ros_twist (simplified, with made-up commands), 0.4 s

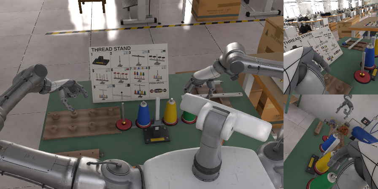R 527 -135 248, -1 2 -100, 21 98 1, 59, tips 12 13 134, 25 88 136, 7 89 135, -11 45 69. L 566 368 244, -17 -45 -87, -81 57 -14, 47, tips 12 -8 134, 16 -94 136, 7 -47 80, -11 -43 72. Base. Camera -358 210 1028, 76 -9 -64, -12 -99 -1

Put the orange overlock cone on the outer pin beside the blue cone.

right_twist: {linear: {x: -0.077, y: -0.185, z: -0.144}, angular: {x: -0.01, y: 0.00, z: 0.35}}
right_gripper: {position: 0.060}
right_thumb: {thumb_x: 0.000, thumb_y: 0.000, thumb_z: 0.000}
right_index: {index_x: 0.000, index_y: 0.000, index_z: 0.000}
right_middle: {middle_x: 0.000, middle_y: 0.000, middle_z: 0.000}
right_ring: {ring_x: 0.000, ring_y: 0.000, ring_z: 0.000}
left_twist: {linear: {x: 0.000, y: -0.002, z: 0.001}, angular: {x: 0.00, y: 0.00, z: 0.00}}
left_gripper: {position: 0.046}
left_thumb: {thumb_x: 0.000, thumb_y: 0.000, thumb_z: 0.000}
left_index: {index_x: 0.000, index_y: 0.000, index_z: 0.000}
left_middle: {middle_x: 0.000, middle_y: 0.000, middle_z: 0.000}
left_ring: {ring_x: 0.000, ring_y: 0.000, ring_z: 0.000}
cmd_vel: {linear: {x: 0.000, y: 0.000}, angular: {z: 0.000}}
